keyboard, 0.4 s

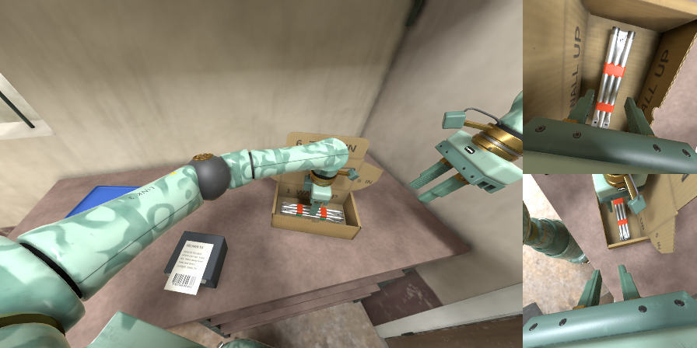R 352 287 254, -34 94 6, 18 1 98, 30. L 170 462 351, 1 100 4, -19 4 -98, 53. Base. Head 15 43. Camera 1379, 0 68 73, 100 0 0

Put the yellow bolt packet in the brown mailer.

L> a60 r29 w7
